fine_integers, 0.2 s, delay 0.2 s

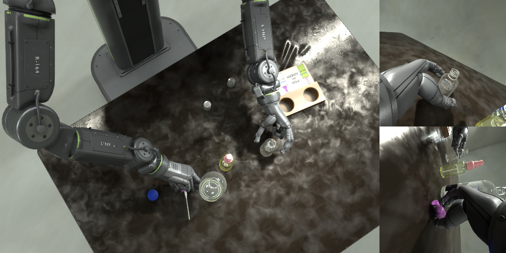R 534 -167 16, 51 -16 -85, 43 90 9, 31, tips 13 17 104, 20 61 105, 5 61 105, -9 34 55, -18 33 50. L 567 97 54, 52 -74 -43, -82 -57 0, 62, tips 13 -1 104, 19 -76 105, 5 -76 105, -8 -34 55, -18 -33 50. Base. Camera 662 -230 1287, -20 13 -97, 54 84 0
53361,-16736,1595,5974,25118,-493,3124,1253,1748,10435,1998,6130,10521,540,6133,10505,-859,3397,5529,-1789,3322,4980,56689,9668,5407,20416,-10628,12954,6216,1275,-141,10412,1939,-7594,10538,546,-7640,10528,-837,-3399,5544,-1811,-3301,5008,0,0,0

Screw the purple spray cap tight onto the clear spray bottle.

53396,-16782,1562,5979,25106,-493,2838,1253,2048,10435,1998,5830,10521,540,5933,10505,-864,3395,5481,-1837,3332,4911,56691,9657,5407,20414,-10628,12952,5857,1275,-541,10412,2039,-7394,10538,546,-7340,10528,-839,-3396,5575,-1791,-3304,5019,-7,-19,-1
